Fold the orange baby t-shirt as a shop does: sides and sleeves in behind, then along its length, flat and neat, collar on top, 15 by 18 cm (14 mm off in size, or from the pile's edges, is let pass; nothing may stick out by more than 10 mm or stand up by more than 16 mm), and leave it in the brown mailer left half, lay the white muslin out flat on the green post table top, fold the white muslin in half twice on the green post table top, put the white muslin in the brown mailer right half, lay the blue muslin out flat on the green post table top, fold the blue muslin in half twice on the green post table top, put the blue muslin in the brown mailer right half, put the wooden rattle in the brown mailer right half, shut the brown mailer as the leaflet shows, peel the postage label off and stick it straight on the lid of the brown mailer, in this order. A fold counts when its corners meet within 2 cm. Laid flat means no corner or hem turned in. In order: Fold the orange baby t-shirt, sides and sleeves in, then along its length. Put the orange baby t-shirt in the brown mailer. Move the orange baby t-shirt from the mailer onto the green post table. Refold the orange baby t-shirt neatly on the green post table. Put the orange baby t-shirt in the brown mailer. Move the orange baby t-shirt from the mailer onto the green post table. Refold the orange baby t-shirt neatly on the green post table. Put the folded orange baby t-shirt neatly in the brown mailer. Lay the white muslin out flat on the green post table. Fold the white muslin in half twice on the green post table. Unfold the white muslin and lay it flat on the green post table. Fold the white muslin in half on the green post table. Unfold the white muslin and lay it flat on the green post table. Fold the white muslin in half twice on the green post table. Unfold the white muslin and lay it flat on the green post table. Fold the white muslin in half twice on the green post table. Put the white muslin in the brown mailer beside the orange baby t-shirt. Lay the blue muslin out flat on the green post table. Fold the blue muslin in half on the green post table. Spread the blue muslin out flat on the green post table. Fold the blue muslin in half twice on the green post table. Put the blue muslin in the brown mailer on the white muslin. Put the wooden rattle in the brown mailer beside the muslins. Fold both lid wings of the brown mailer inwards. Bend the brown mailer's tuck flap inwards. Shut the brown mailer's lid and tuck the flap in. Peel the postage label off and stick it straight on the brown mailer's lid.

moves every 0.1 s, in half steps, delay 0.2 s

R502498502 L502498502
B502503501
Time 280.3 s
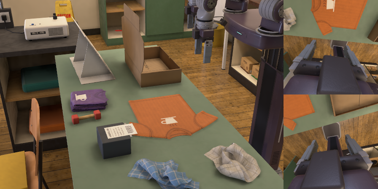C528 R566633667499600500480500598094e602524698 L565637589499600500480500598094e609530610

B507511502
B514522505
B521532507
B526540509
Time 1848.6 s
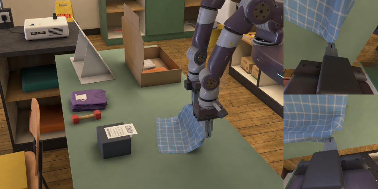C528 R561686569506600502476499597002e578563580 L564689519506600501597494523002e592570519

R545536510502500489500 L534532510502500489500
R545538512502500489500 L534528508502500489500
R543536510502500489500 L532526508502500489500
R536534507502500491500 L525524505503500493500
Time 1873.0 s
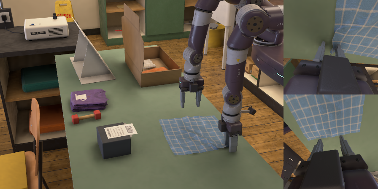C528 R553688576500600500401500487057e574565585 L587706525507600499485502599036e592580525

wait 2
L502488500
L502474500500502500500
L498468500500508500500
L498470500500514500503
L494474499500522502500
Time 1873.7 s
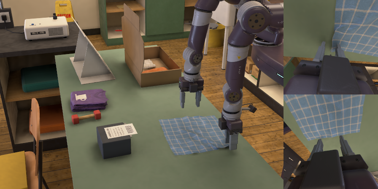C528 R553688576500600500401500487057e574565585 L587701525507600499488502599036e593576525

L488478500502530502500
L484480503502534502500
L480482504502534502504
L478484502502534502500
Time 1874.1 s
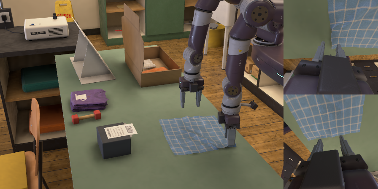C528 R553688576500600500401500487057e574565585 L584696525506600499509501600039e595571525

L476488502502534502500
L476488502504534501500
L476488502504534501505
L478490502502534502500
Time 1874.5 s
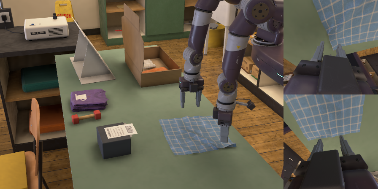C528 R553688576500600500401500487057e574565585 L579693525505600500535499594043e595569525

L478492500502534502500
L480492500500534502500
L481492497500534502503
L483492497500534502500
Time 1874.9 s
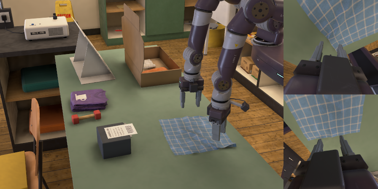C528 R553688576500600500401500487057e574565585 L573691525504600500559498581048e594569525

L483492497500534502500
L482492499501534504500
L484492499501534504503
L483494497500534502500
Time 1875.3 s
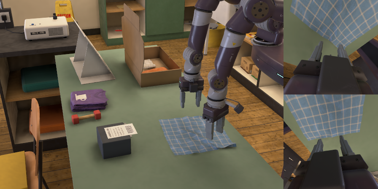C528 R553688576500600500401500487057e574565585 L569690525502600500578499562051e594568524

L483494497500534502500
L483494497498534502500
L483492497498534502500
L486494499500532502500
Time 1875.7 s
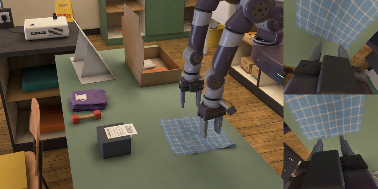C528 R553688576500600500401500487057e574565585 L565689524500600499592500539054e594569524

L487496498500528502503
L490496500500522502500
L492496500500516502500
hold
